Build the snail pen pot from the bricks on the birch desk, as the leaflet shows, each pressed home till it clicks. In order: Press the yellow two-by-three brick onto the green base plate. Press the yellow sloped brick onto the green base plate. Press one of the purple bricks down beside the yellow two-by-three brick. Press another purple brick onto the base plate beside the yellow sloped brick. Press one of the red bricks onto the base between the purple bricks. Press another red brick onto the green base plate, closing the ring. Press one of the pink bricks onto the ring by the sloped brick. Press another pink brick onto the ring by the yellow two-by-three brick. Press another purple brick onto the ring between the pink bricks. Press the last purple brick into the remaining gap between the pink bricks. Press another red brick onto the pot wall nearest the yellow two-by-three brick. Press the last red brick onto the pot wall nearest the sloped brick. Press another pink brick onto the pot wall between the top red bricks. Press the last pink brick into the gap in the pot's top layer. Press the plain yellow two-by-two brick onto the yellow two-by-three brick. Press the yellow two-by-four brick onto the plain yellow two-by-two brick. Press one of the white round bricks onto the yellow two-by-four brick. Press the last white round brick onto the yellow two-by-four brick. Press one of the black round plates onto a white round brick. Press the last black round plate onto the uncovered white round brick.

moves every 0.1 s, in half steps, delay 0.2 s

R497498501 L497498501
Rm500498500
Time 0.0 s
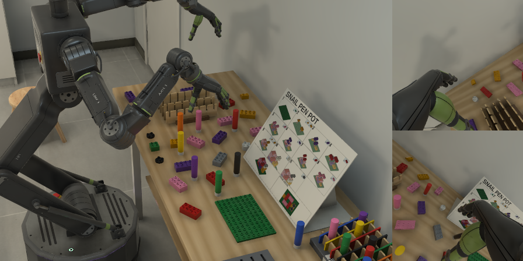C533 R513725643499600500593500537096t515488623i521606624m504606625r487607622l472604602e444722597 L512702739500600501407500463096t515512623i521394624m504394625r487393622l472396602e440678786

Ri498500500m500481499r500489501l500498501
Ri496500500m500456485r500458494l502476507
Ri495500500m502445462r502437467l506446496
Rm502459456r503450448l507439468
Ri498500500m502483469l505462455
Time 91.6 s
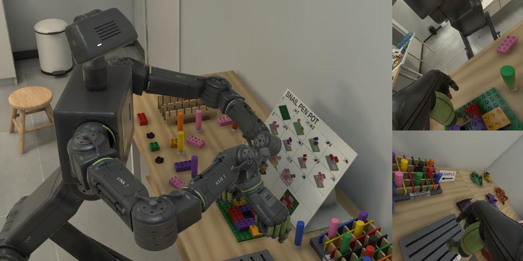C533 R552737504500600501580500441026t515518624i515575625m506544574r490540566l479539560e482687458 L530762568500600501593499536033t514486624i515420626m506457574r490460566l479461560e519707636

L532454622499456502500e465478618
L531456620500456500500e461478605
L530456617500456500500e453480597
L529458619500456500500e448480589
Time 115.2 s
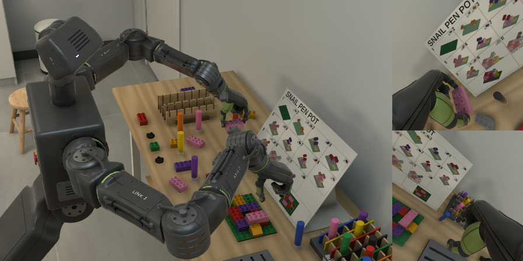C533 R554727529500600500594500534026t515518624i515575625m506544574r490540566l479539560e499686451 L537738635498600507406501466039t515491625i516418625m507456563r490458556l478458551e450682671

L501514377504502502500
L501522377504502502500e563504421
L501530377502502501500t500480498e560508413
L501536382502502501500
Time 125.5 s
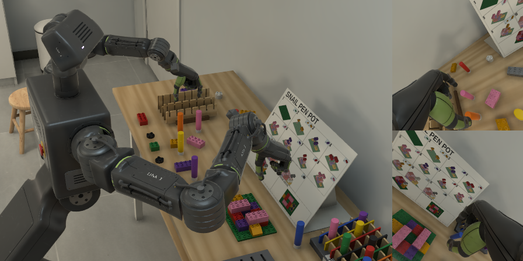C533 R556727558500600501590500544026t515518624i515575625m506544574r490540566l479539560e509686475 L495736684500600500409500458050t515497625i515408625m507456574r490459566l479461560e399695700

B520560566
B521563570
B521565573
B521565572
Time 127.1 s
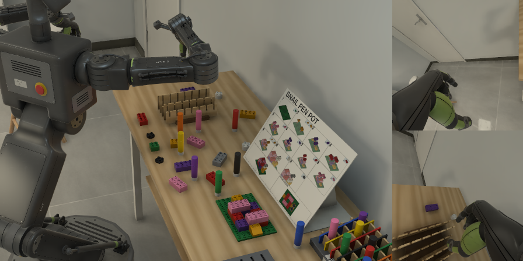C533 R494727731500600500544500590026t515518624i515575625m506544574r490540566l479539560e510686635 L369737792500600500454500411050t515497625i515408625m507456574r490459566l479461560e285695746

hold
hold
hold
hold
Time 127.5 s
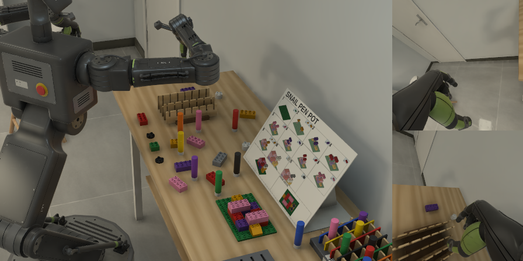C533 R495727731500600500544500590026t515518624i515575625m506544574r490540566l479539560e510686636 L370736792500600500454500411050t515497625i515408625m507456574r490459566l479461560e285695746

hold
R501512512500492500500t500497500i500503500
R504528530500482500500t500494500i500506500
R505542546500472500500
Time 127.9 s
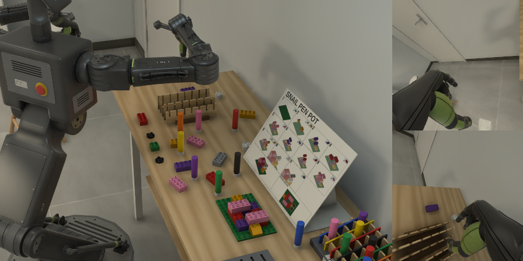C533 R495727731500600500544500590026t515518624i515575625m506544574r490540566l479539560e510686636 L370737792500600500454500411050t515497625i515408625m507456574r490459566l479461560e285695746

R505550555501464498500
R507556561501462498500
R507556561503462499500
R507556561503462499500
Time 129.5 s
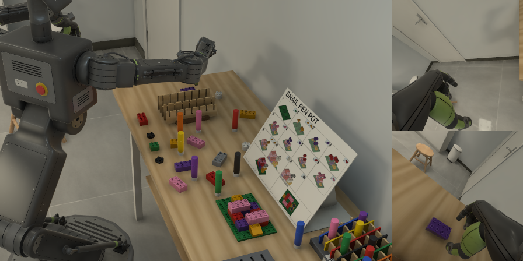C533 R499766770500600500464500593034t515513624i515581625m506544574r490540566l479539560e497707675 L370736792500600500454500411050t515497625i515408625m507456574r490459566l479461560e285695746

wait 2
R501496498
hold
R501496498
hold
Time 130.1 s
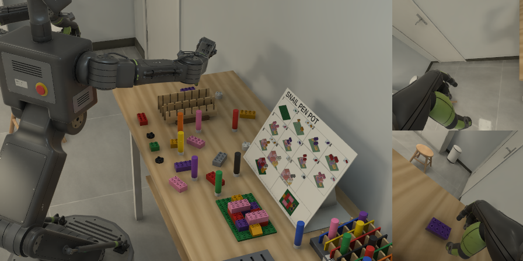C533 R499766770500600500464500593034t515513624i515581625m506544574r490540566l479539560e497707675 L370736792500600500454500411050t515497625i515408625m507456574r490459566l479461560e285695746

hold
R495502496
R493506497
R490510498499498497500e497498505
R488510497
R490506498
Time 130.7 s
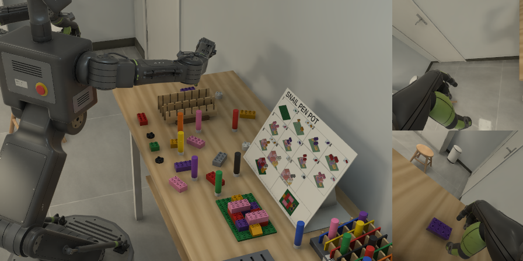C533 R499766770500600500464500593034t515513624i515581625m506544574r490540566l479539560e497707675 L370736792500600500454500411050t515497625i515408625m507456574r490459566l479461560e285695746

R495508497
R495516497
R499528497
R501534498
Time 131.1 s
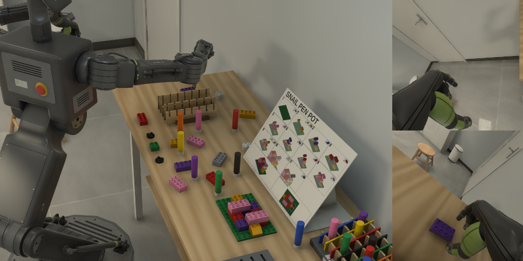C533 R497769770501600500464501593034t515513624i515581625m506544574r490540566l479539560e497707675 L370736792500600500454500411050t515497625i515408625m507456574r490459566l479461560e285695746

R499532497
R499518497
hold
R499498497
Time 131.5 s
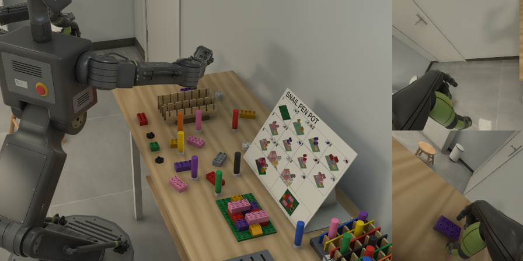C533 R497776769500600500463500593034t515513624i515581625m506544574r490540566l479539560e495711676 L370736792500600500454500411050t515497625i515408625m507456574r490459566l479461560e285695746

hold
Rt500506500i500495500
R501498498500498500500
Rt500506500i500495500
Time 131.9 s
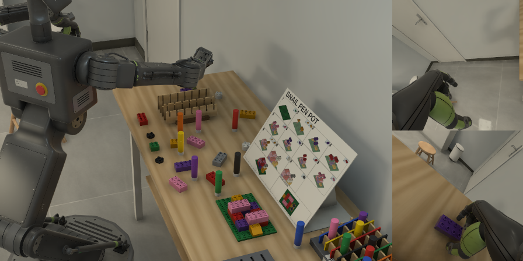C533 R497777769501600500464500593034t515513624i515581625m506544574r490540566l479539560e495711676 L370736792500600500454500411050t515497625i515408625m507456574r490459566l479461560e285695746

Rt500504500i500495500
Rt500503500i500495500
R499496497t500503500i500495500
Rt500504500i500495500
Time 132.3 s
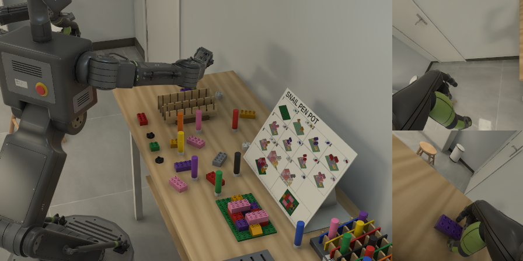C533 R497777770501600500463500593025t515519624i515575625m506544574r490540566l479539560e495711676 L370736792500600500454500411050t515497625i515408625m507456574r490459566l479461560e285695746

Ri500495500
Rt500504500i500495500
Rt500504500i500495500
Rt500501500i500498500
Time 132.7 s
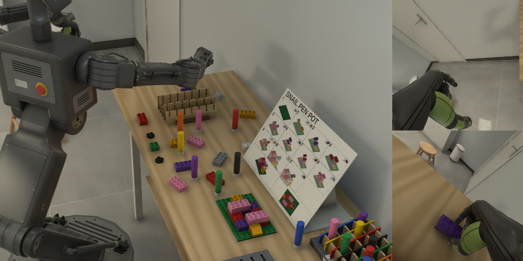C533 R497777769501600500463500593018t515523624i515569626m506544574r490540566l479539560e495711676 L370736792500600500454500411050t515497625i515408625m507456574r490459566l479461560e285695746

Rt500505499i500494498m500500499r500500499l500501499
Rt500509498i501490497m500500497r500500497l501500498
Rt500511497i501489497l501500497
Rt501511497m500500497r500500497l501500497
R499494497t501512497i501489497m500500497r500500497
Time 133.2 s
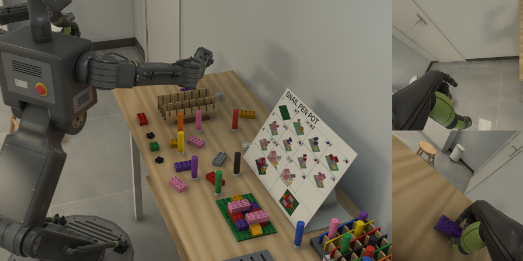C533 R497777769501600500463500593016t515524624i515567625m506544573r490540565l479539559e495711676 L370736792500600500454500411050t515497625i515408625m507456574r490459566l479461560e285695746

R499474497501500503500m500500497r500500497l501500497
R501450498m500500497r500500497
R501426498
R498408499m500500497r500501497l500501498e514452493
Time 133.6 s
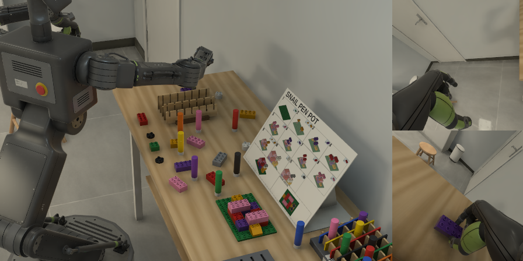C533 R497775769500600500463500593015t515525624i515567625m506544569r490540561l479539555e496711675 L370737792500600500454500411050t515497625i515408625m507456574r490459566l479461560e285695746

R499400497e513446495
R499402497m500500497
R501404498r499501499l500501499
R500402500
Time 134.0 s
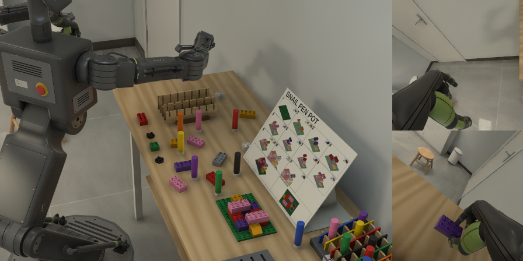C533 R497756769500600500463500593015t515525624i515567625m506544566r491540558l479540552e499701673 L370736792500600500454500411050t515497625i515408625m507456574r490459566l479461560e285695746

R499412497499500502500m500501499r499501499
R499422497r500501499l500501499
R499440497e496470505
R499458497e497474503
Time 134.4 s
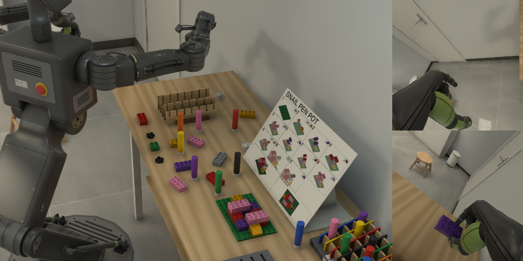C533 R497736769500600500463500593015t515525624i515567625m506544564r490541557l479541552e500692673 L370736792500600500454500411050t515497625i515408625m507456574r490459566l479461560e285695746

R501478498
hold
hold
hold
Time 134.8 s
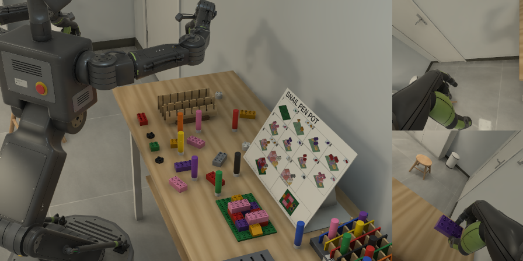C533 R497727769499600500463500593016t515525624i515567625m506545563r490542556l478542551e499687674 L370736792500600500454500411050t515497625i515408625m507456574r490459566l479461560e285695746

R499496497 B500500498
B501500492
B501500484
B502500475
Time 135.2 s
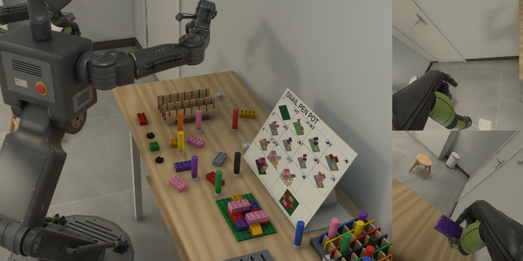C533 R498727769499600500463500593016t515525624i515567625m506545563r490542556l478542551e499687674 L370737792500600500454500411050t515497625i515408625m507456574r490459566l479461560e285695746

L501498498 B503500466
B504500458
B504499452
B505499445
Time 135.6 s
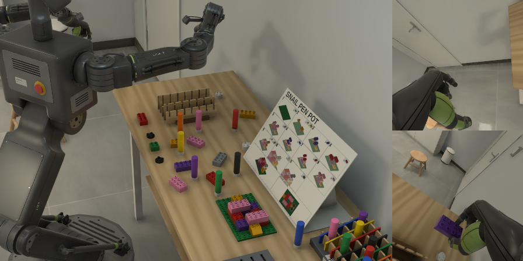C533 R508727759499600500471500596016t515525624i515567625m506545563r490542556l478542551e501687666 L383736793500600500447500416050t515497625i515408625m507456574r490459566l479461560e293695753

B505499439
B505500433
R499498497 B506500429
B507499424
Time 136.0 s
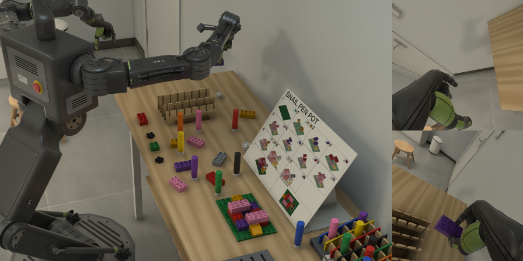C533 R527727736499600500489500599016t515525624i515567625m506545563r490542556l478542551e504687646 L410737792500600500432500426050t515497625i515408625m507456574r490459566l479461560e313695767

B507499421
B506499421
B506499419
B507499418
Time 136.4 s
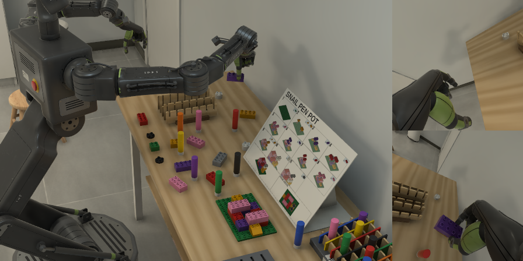C533 R545727702499600500512500599016t515525624i515567625m506545563r490542556l478542551e501687620 L444737783500600500417500444050t515497625i515408625m507456574r490459566l479461560e343695781

B507499421
B507499422
B506499424
B506500429
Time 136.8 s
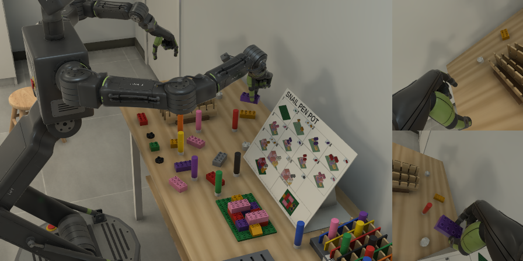C533 R554727661499600500536500593016t515525624i515567625m506545563r490542556l478542551e492687593 L476737764500600500406500466050t515497625i515408625m507456574r490459566l479461560e378695788

Rt500511497r500501500 B506500433
B505499437
B504499444
B504500451
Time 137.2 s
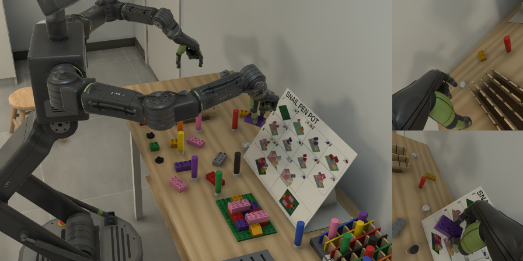C533 R554727625499600500555500583016t515525624i515567625m506545563r490542556l478542551e478687571 L500737743500600500401500487050t515497625i515408625m507456574r490459566l479461560e410695787

B504500458
B503500466
B502500474
B501500483
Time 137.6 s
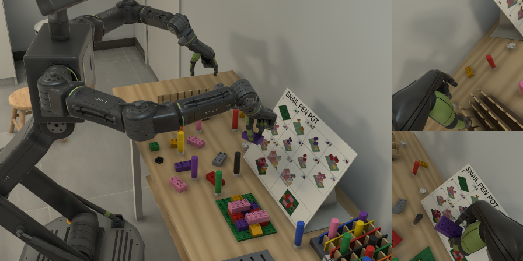C533 R550727601499600501567500575016t514525624i515567625m506545563r490543556l478542551e466687558 L513736725500600500400500501050t515497625i515408625m507456574r490459566l479461560e432695781

B501500492
hold
hold
hold
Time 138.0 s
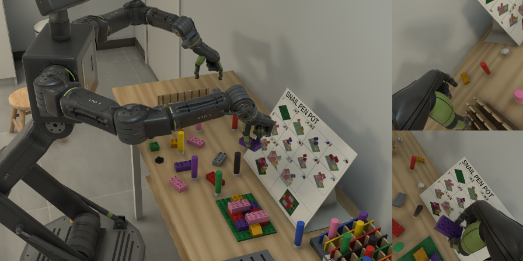C533 R548727594500600501570500572016t514525624i515567625m506545563r490543556l478542551e461687554 L517736720500600500400500506050t515497625i515408625m507456574r490459566l479461560e440695779

hold
R497502497500502500500
R501518483499508502500
R506540468497516503500
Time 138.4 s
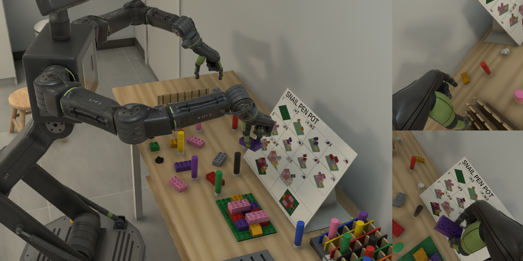C533 R548727594499600500570500571016t514525624i515567625m506545563r490543556l478542551e461687554 L517737720500600500400500506050t515497625i515408625m507456574r490459566l479461560e440695779

R510562450496526505500
R513578438495534506500
R513586433495536506500
R513586433495536506500
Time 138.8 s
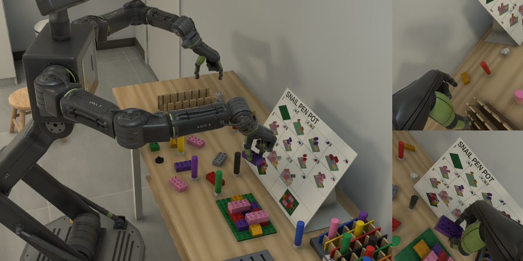C533 R550738586496600498580504560016t514525624i515567625m506545563r490543556l478542551e461690553 L517737720500600500400500506050t515497625i515408625m507456574r490459566l479461560e440695779

R511576441495532506500
R510566450496526505500e509520519
R505552465497518503500
R501540478497512501500
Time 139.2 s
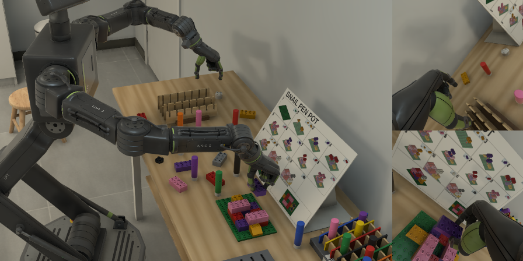C533 R553756572490599497592511538016t514525624i515567625m506545563r490543556l478542551e461697554 L517737720500600500400500506050t515497625i515408625m507456574r490459566l479461560e440695779

R500520491
R499504497
hold
hold
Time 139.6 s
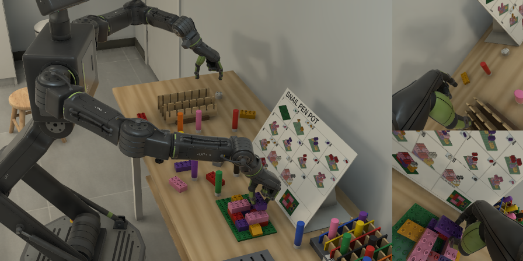C533 R554763568489599496594512531016t514525624i515567625m506545563r490543556l478542551e462700557 L517737720500600500400500506050t515497625i515408625m507456574r490459566l479461560e440695779

R494498513501498503500
R494504523501496503500
R495516520502496501500
R497530507
R496526498
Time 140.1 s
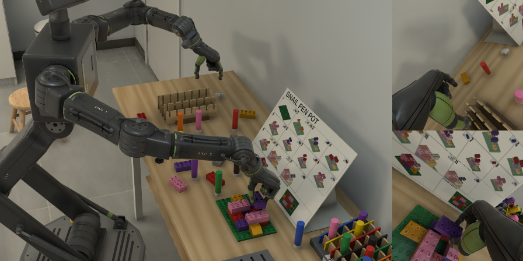C533 R553764571487599497594513532016t514525624i515567625m506545563r490543556l478542551e463701557 L517737720500600500400500506050t515497625i515408625m507456574r490459566l479461560e440694779

R495516496
R491504496
R487500494502500496500
R487502494504500486500
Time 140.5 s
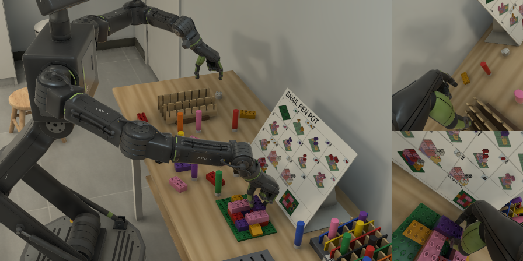C533 R553769571487599497594513533016t514525624i515567625m506545563r490543556l478542551e463704559 L517737720500600500400500506050t515497625i515408625m507456574r490459566l479461560e440695779

R491502496507500479500
R495500497505500485500
R498500499
hold
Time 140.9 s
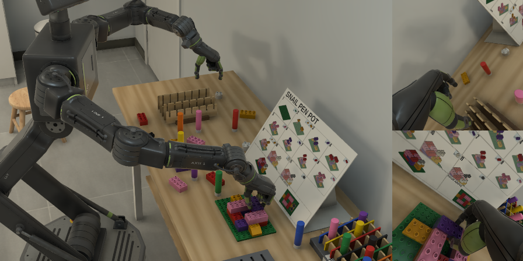C533 R552770571496600500594503533016t514525624i515566625m506545563r490543556l478542551e458705551 L517736720500600500400500506050t515497625i515408625m507456574r490459566l479461560e440694779

hold
R499500502
hold
Rt501509499i501492499
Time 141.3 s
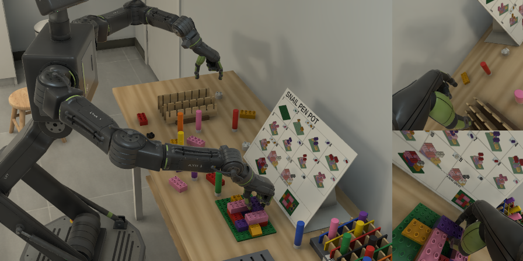C533 R552770571499600501594501533016t514525624i515566625m506545563r490543556l478542551e457705551 L517737720500600500400500506050t515497625i515408625m507456574r490459566l479461560e440695779

R497498501t500503500i500497500
R497494501t500499500i500501500
R497492501t500497500i500503500
R497486501t500495500i500505500
R501472503t501494500i500507500m500499505r500499502l500498504
R506464507t501497500m500498507r500498506l500499503
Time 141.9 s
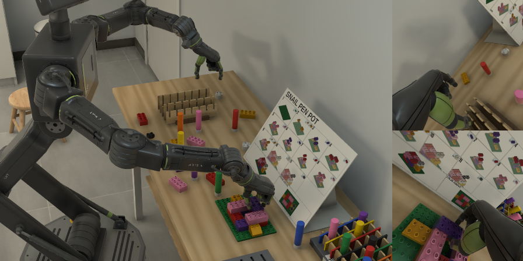C533 R552769571498600501594501533019t514523624i515568625m506545563r490543556l478542551e457705550 L517737720500600500400500506050t515497625i515408625m507456574r490459566l479461560e440695779

R524474524499500497500m500498507r500498506l500498506e523488526
R537492535m500500506r500499502e537494548
R526506525m500501504r500500502l500500503
R506514507m500501503r500500503l501500502
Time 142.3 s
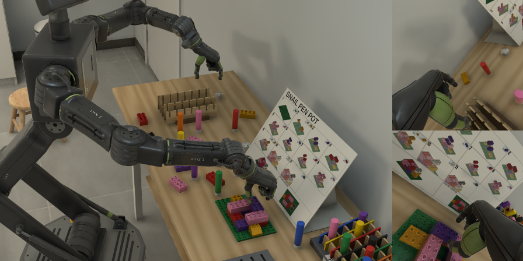C533 R554764573499600501594500533025t515518624i515575625m506543570r490541561l478540555e459702552 L517736720500600500400500506050t515497625i515408625m507456574r490459566l479461560e440695779

R495524497r500500504
R495530496r500500502
R497532497r500500502l500500501
R496538498
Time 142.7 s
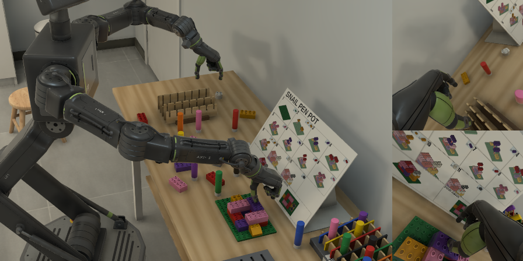C533 R558767576500600500594500533026t515518624i515575625m506543574r490540565l479539558e462704557 L517737720500600500400500506050t515497625i515408625m507456574r490459566l479461560e440694779

R497536497t499501501
R495530496
R495512497
R495492497t500502501
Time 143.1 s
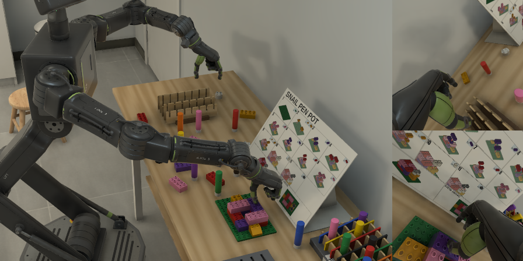C533 R558768576499600501594500533027t515517624i515575625m506544574r490540566l479539559e463705560 L516736720500600500400500506050t515497625i515408625m507456574r490459566l479461560e440695778

R496480498
R496472498
R496478500
Rt500499500
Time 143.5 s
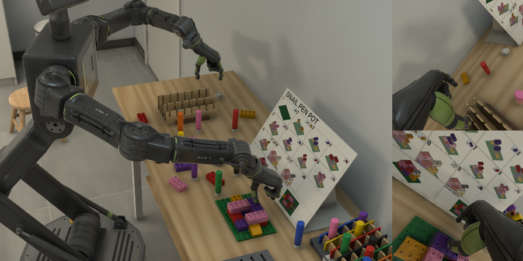C533 R558767576499600500594501533026t515519625i515575625m506544574r490540566l479539559e462704557 L517737720499600500400499506050t515497625i515408625m507456574r490459566l479461560e440695778

hold
hold
R497472501t500499500i500501500
R488444508500494500500
